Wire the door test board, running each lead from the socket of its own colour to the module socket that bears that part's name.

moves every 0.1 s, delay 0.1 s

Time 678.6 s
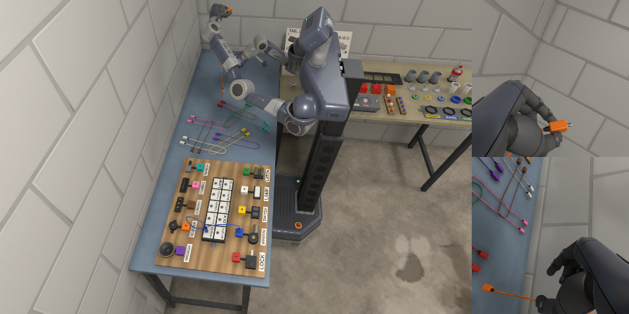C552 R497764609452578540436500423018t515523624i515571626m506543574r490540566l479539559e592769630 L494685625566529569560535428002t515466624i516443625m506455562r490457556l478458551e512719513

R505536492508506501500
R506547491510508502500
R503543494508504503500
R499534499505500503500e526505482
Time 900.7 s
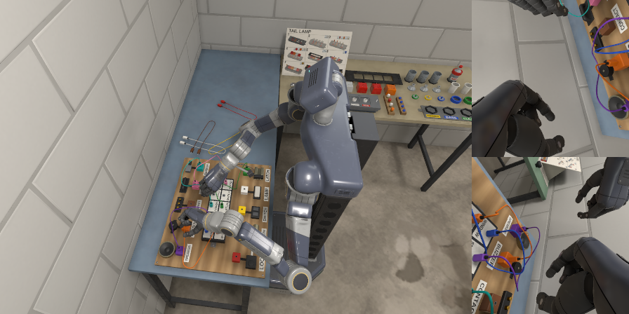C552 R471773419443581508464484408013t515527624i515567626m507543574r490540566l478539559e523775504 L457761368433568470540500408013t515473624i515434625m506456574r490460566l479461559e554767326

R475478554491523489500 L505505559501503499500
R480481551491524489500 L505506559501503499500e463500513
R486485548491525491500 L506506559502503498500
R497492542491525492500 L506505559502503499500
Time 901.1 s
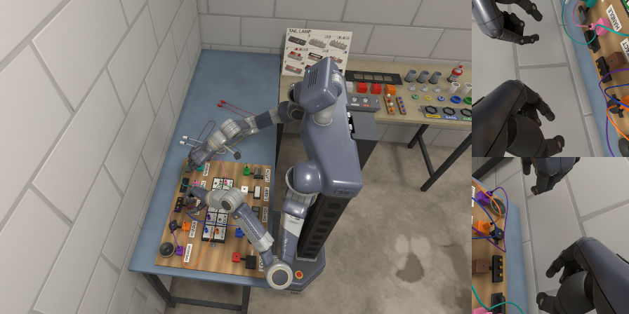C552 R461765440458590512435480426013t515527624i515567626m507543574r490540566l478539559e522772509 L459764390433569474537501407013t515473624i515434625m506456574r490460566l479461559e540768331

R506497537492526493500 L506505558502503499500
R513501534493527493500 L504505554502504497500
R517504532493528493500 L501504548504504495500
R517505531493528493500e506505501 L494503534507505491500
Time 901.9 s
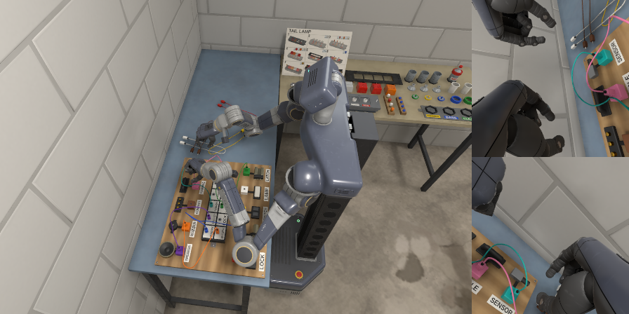C552 R469765472490599508401490505013t515527624i515567626m507543574r490540566l478539559e526776510 L457768430447585494526509404013t515473624i515434625m506456574r490460566l479461559e515766347

R508500513496512497500e495478535 L490499498508504490500
R510503520495516496500e495460558 L487499500509505488500
R512508530494523496500e502455560 L484498503511507486500
R508511533492526499500e512467548 L487494513507510491500
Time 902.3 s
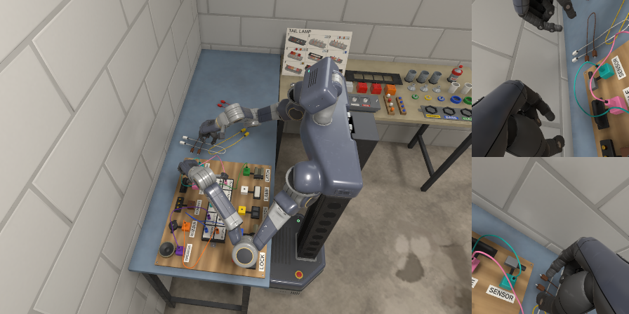C552 R473766479496600503404496527013t515527624i515567626m507543574r490540566l478539559e525767524 L452769430462592508521517404013t515473624i515434625m506456574r490460566l479461559e514765347

R501513532491526504500e519486532 L494489526501512500500
R494517530492526509500e523507517 L501485538496513510500
R489519529493525513500e525520506 L506483546492513518500
R486520529493525515500e526524501 L508483548490513521500
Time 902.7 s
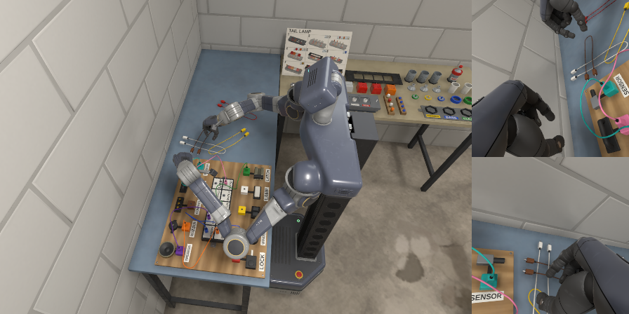C552 R473773493490599493423497563013t515527624i515567626m507543574r490540566l478539559e533760539 L448764441467593517504520402013t515473624i515434625m506456574r490460566l479461559e505759354

R485521529493525515500e525523497 L508483546490513521500
R485521528493524515500e523525491 L506486536492510517500
R486521527494524515500e521527486 L504491524495507512500
R486521526494525515500e516523484 L503495512498504506500
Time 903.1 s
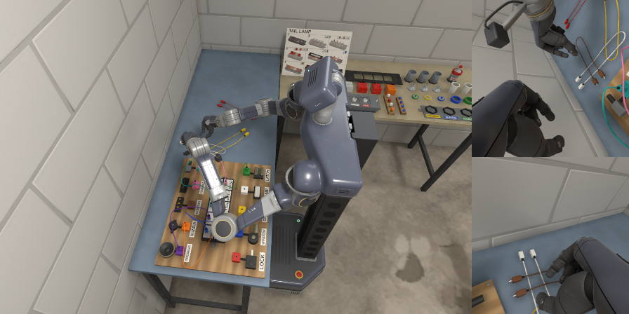C552 R466781504468594490449491586013t515527624i515567626m507543574r490540566l478539559e544771538 L450758459445583513484505401013t515473624i515434625m506456574r490460566l479461559e496749364

R485521525494525515500e511517485
R485521525494524515500e506513486
R486520524494523514500e502511487
R490516519495518511500e498507489
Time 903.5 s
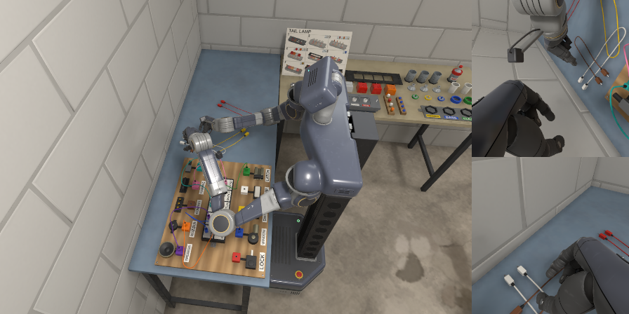C552 R457791518443582500491494599013t515527624i515567626m507543574r490540566l478539559e550779532 L450756463440579513479500402013t515473624i515434625m506456574r490460566l479461559e495748366

R493510513496512508500
R497504506498507504500
hold
R501499500
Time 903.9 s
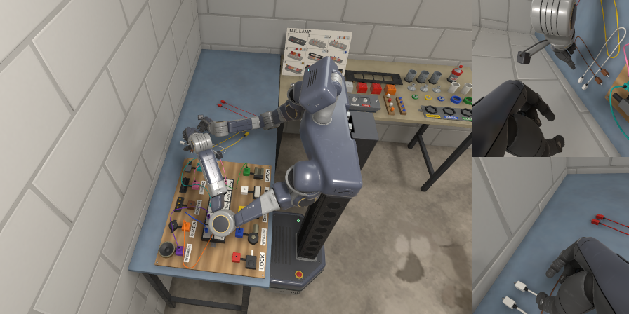C552 R453797525434575508512500599013t515527624i515567626m507543574r490540566l478539559e550782528 L450756464440579513479500402013t515473624i515434625m506456574r490460566l479461559e495748366

hold
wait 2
R501499499
R501499498 L501500498
hold
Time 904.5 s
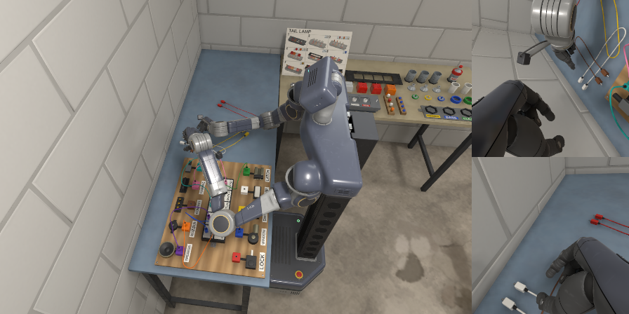C552 R453797525434575508512500599013t515527624i515567626m507543574r490540566l478539559e549782528 L450756463440579513479500402013t515473624i515434625m506456574r490460566l479461559e495748366

hold
L501499499
hold
B500499498
B501495489
B502489474
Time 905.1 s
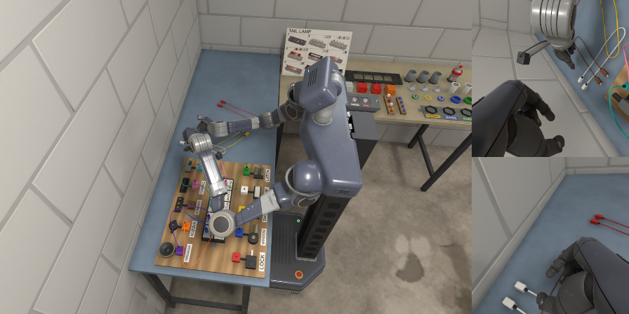C552 R453796525434575508512500599013t515527624i515567626m507543574r490540566l478539559e549782528 L450756463440579513479500402013t515473624i515434625m506456574r490460566l479461559e495748366

B503482459
B504476446
B505472437
B505470433
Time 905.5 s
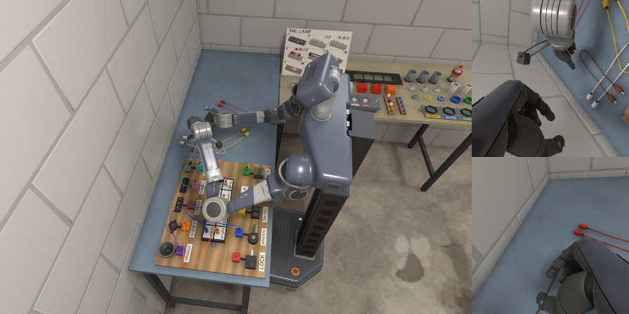C552 R464796547436575516524500597013t515527624i515567626m507543574r490540566l478539559e560782539 L454756486442579521468501405013t515473624i515434625m506456574r490460566l479461559e487748385

R502499499 B504470433
B504472437
B504476445
B503481456
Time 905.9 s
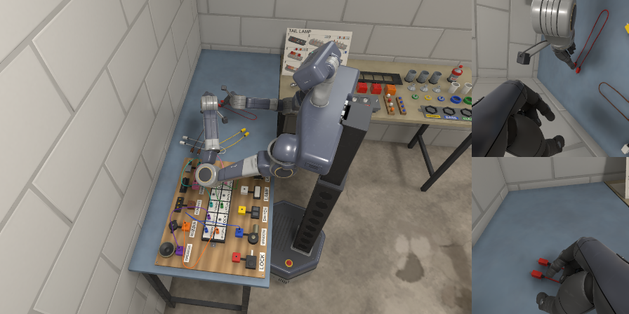C552 R490797584440575528543500590013t515527624i515567626m507543574r490540566l478539559e582782556 L468756527447579532449500414013t515473624i515434625m506456574r490460566l479461559e479748420

B502487471
B501494487
hold
hold
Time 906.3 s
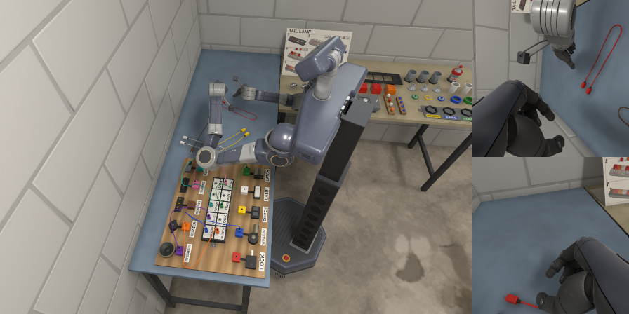C552 R505797599443575534552501586013t515527624i515567626m507543574r490540566l478539559e594782563 L477756545450579536441500419013t515473624i515434625m506456574r490460566l479461559e478748437

hold
hold
hold
hold
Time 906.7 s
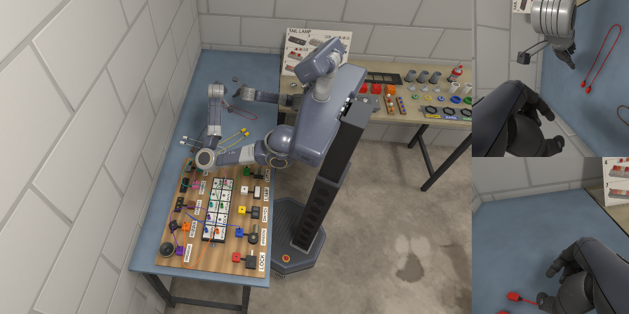C552 R504796598443575534552500586013t515527624i515567626m507543574r490540566l478539559e593782562 L476756543450579537441501419013t515473624i515434625m506456574r490460566l479461559e478748437

hold
hold
R496503501
R492509504
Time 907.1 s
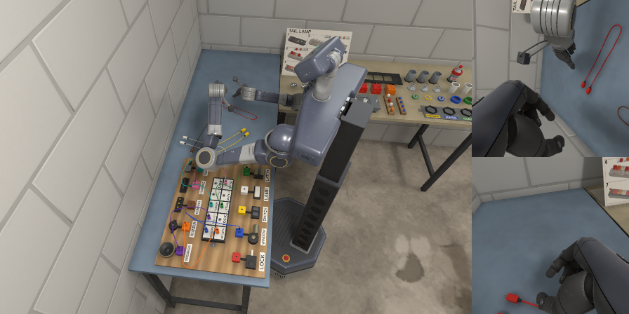C552 R504797599443575534552500586013t515527624i515567626m507543574r490540566l478539559e594782562 L477756544450579537441500419013t515473624i515434625m506456574r490460566l479461559e478748437

R485517508
R480522512
R477525513501499500500
R477526512e482492504
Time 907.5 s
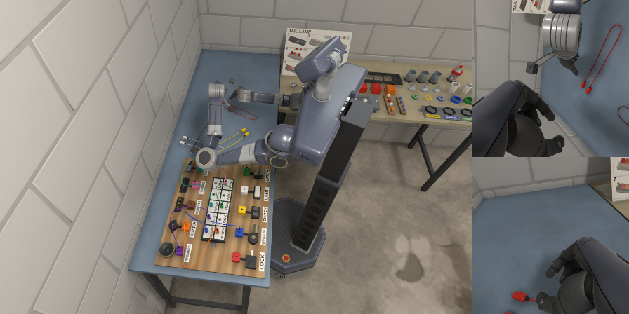C552 R498804602443575534552500586013t515527624i515567626m507543574r490540566l478539559e589781563 L477756544450579537441500419013t515473624i515434625m506456574r490460566l479461559e478748437

R481524511500499501500
R485521508
R490518505
R494515503
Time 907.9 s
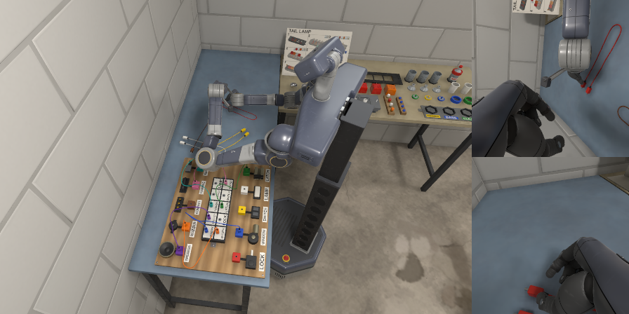C552 R488815608442574534551500586013t515527624i515567626m507543574r490540566l478539559e582778563 L476756544450579537441500419013t515473624i515434625m506456574r490460566l479461559e478748437

R497511502
R499506501
R500502499
hold
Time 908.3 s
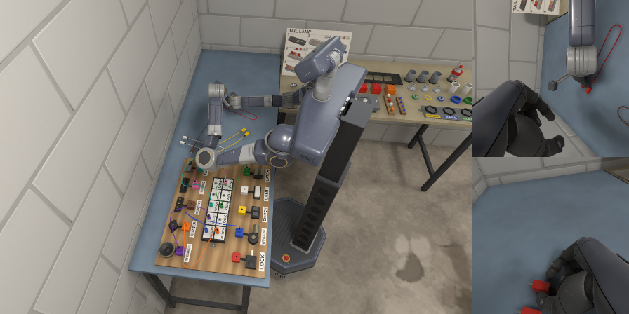C552 R486820609442574534551500586013t515527624i515567626m507543574r490540566l478539559e580778563 L477756544450579537441500419013t515473624i515434625m506456574r490460566l479461559e478748437

R501500499
hold
Rt500504500i500495500
Ri500494500
Rt500504500
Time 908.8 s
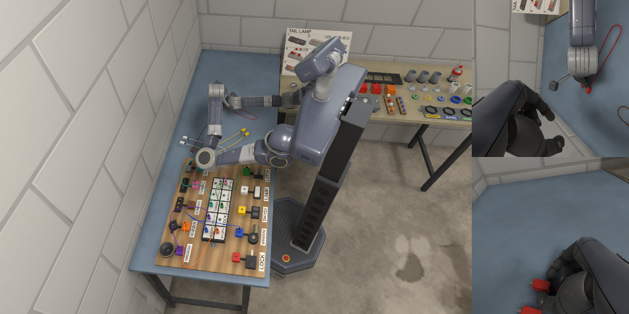C552 R486821609442574534550500586012t515528624i515566626m507543574r490540566l478539559e580778562 L477756544450579537441500419013t515473624i515434625m506456574r490460566l479461559e478748437

Rt500504500i501494500
Rt500504500i501494500
Rt500504500i501494500
Rt500502499i501496498
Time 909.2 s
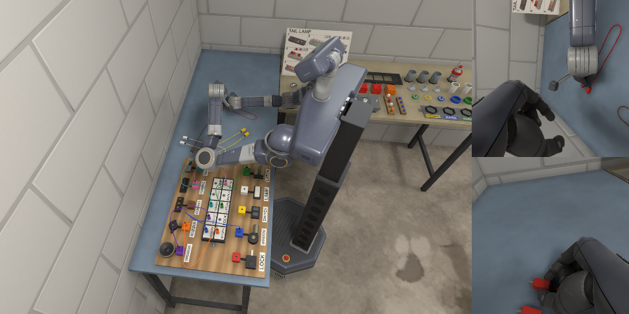C552 R486821609442574534550500586004t515532624i516559626m507543574r490540566l478539559e580778562 L477756544450579537441500419013t515473624i515434625m506456574r490460566l479461559e478748437

Rt501509497i502490496m500500498r500500498l501500499
Rt501517494i502484493m500500497r500500497l501500497
Rt502519493i503483493
Ri503483493m500500497r500500497
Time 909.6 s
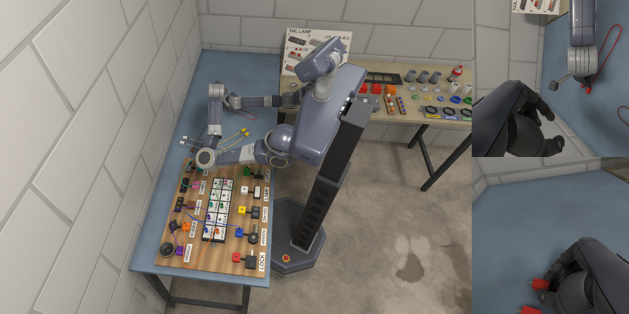C552 R486821609442574534551500586002t515533624i516557625m507544572r490540564l479539558e580778562 L477756544450579537441500419013t515473624i515434625m506456574r490460566l479461559e478748437

Rm500500497r500500497l501501498
Rt502517494i502482493m500500497l501501498
Rm500500497r500500497l500501498
hold
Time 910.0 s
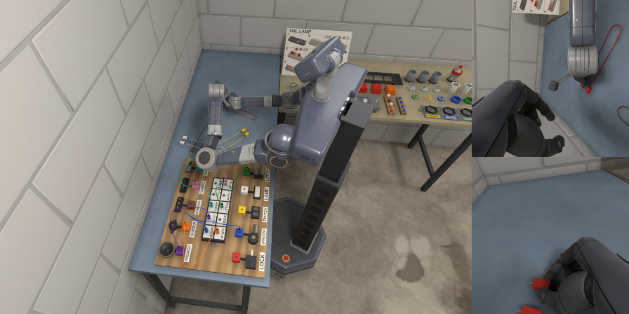C552 R486821609442574534551500586001t515534624i516557625m507544569r490540561l479540555e580778562 L477756544450579537441500419013t515473624i515434625m506456574r490460566l479461559e478748437

R501498499t502516495i503483494m500500497r500501497l500500498 Lt500504500i500496500
R501492499t502515495i503484494m500500497l500501498
R501485499t502514495i503485494m500500497r500501498
R500473497501497501500t502514496r500501498l500501498e503495508
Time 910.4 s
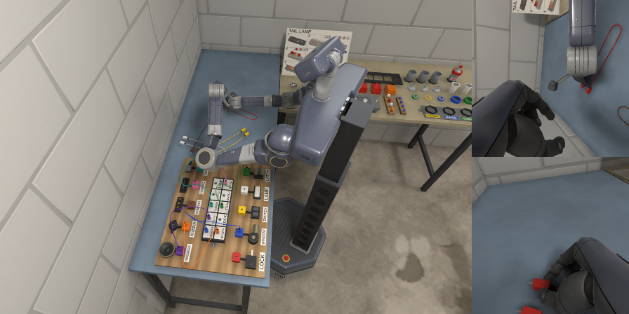C552 R486820609442574534550500586002t515534624i516557626m507544566r490541559l479540553e580778563 L477756544450579537441500419015t515474625i515432625m506456574r490460566l479461559e478748437

R499462493501493502500t502513496i502486495m500501498e508494510
R499452487500488502500i501487495r500501499e514496510
R499446481500483504500r499501499e518496511
R498443479501479505500e519495512
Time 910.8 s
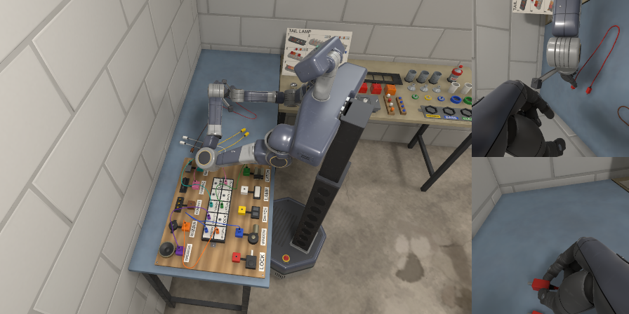C552 R485804606437573528541501591003t515533624i517557626m507545563r490542556l478541551e584776566 L477756544450579537441500419019t515477625i515430625m506456574r490460566l479461559e478748437

R497442478501477505500e517492513
R497442477501477505500e514487515
R496442477501477506500e511483516
R496442477501476506500e508480518
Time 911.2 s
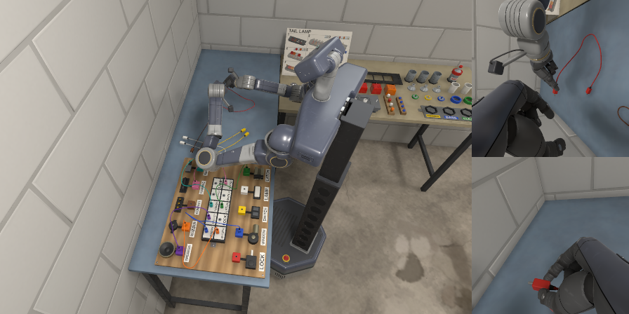C552 R484778595426568506509501600003t515533624i516557625m507545563r489542556l478542551e592773572 L477756544450579537441500419019t515477625i515430625m506456574r490460566l479461559e478748437

R496442478501476506500e505478519 L501500499
R497441481501477507500e504476518 L502500501
R497440484501477509500e505475516 L505500506
R498439487501476511500e506476514 L511503517
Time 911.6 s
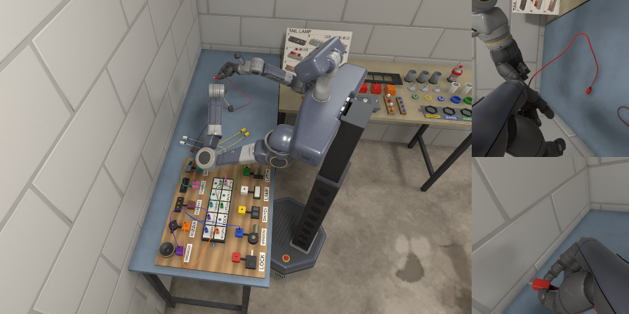C552 R482752585423560479473499596003t515533624i516557625m507545563r489542556l478542551e595763580 L477756544450579537441500419019t515477625i515430625m506456574r490460566l479461559e478748437

R499439490501476513500e503478512 L518507529
R499439493501476513500e498479511 L525509539
R498438493500476513500e490479509 L528511545
R498437492500475514500e482481506 L527510544500499501500
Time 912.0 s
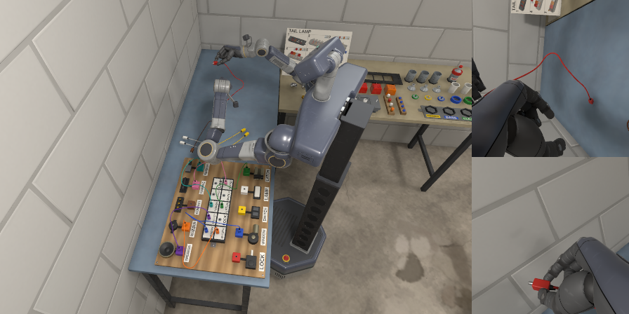C552 R481725580426548453441489580003t515533624i516557625m507545563r489542556l478542551e596753586 L484759556450579536441500419019t515477625i515430625m506456574r490460566l479461559e480747448

R498438491501476514500e474481503 L524508538
R497441489501477513500e467481500 L518506526
R497446489501479512500e465479498 L511504515
R498458491501484510500e472480498 L505501506
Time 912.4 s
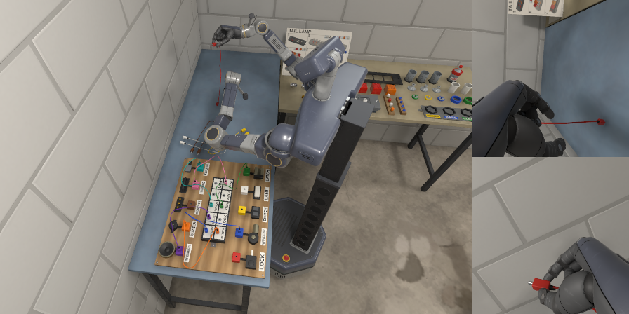C552 R480697576440535428420474555003t515533624i516557625m507545563r489542556l478542551e585743588 L494763574449579535442499419019t515477625i515430625m506456574r490460566l479461559e486744464

R499473493501489507500
R500487496
R501496498500499501500
hold
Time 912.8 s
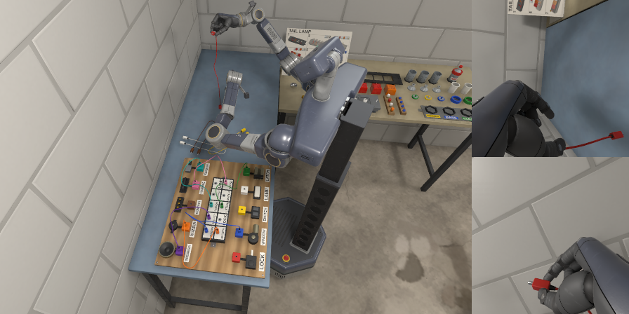C552 R479684574450530419415465540003t515533624i516557625m507545563r489542556l478542551e577737587 L495764575450579536442500419019t515477625i515430625m506456574r490460566l479461559e487744465

hold
hold
hold
R500500497 L500499498
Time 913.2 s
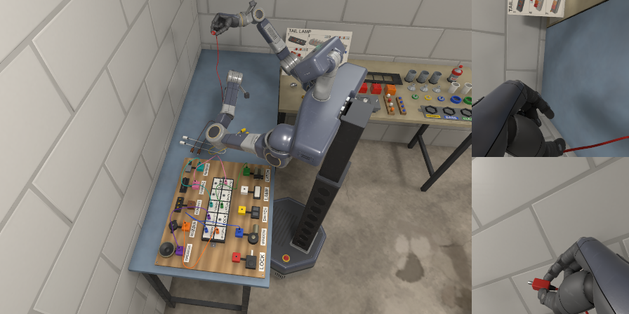C552 R480684574450529419415465540003t515533624i516557625m507545563r489542556l478542551e577737587 L495764576449578536442500419019t515477625i515430625m506456574r490460566l479461559e487744465

R500500497 L500499498
hold
hold
hold
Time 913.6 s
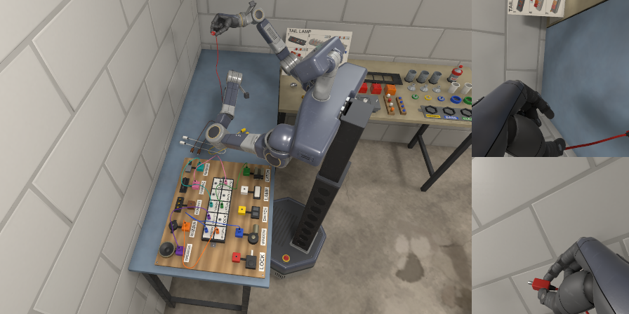C552 R479684573450530419415465540003t515533624i516557625m507545563r489542556l478542551e577737587 L495764575450578536442500419019t515477625i515430625m506456574r490460566l479461559e487744465

hold
hold
hold
hold
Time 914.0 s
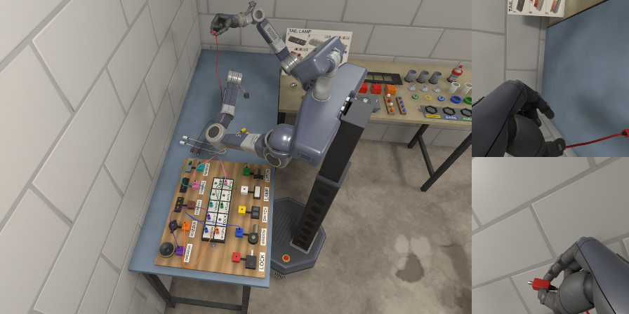C552 R479684573450530419415465540003t515533624i516557625m507545563r489542556l478542551e577737587 L495764575450578536442500419019t515477625i515430625m506456574r490460566l479461559e487744465

hold
hold
hold
hold
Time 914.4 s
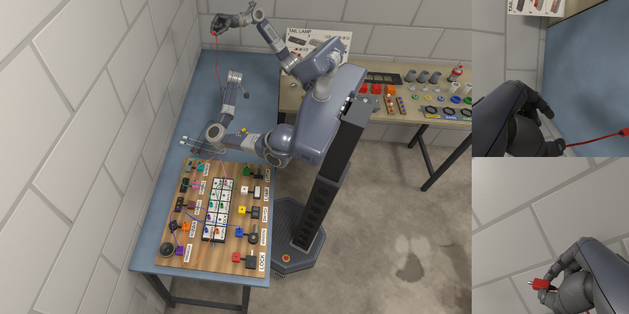C552 R479684573450530419415465540003t515533624i516557625m507545563r489542556l478542551e577737587 L495764575450578536442500419019t515477625i515430625m506456574r490460566l479461559e487744465

hold
hold
hold
hold
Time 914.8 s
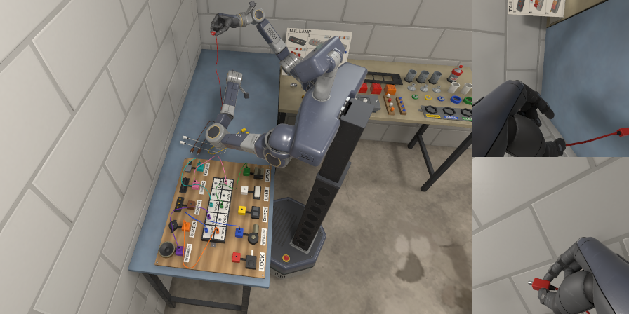C552 R479684573450530419415465540003t515533624i516557625m507545563r489542556l478542551e577737587 L495764575450578536442500419019t515477625i515430625m506456574r490460566l479461559e487744465

hold
hold
hold
hold
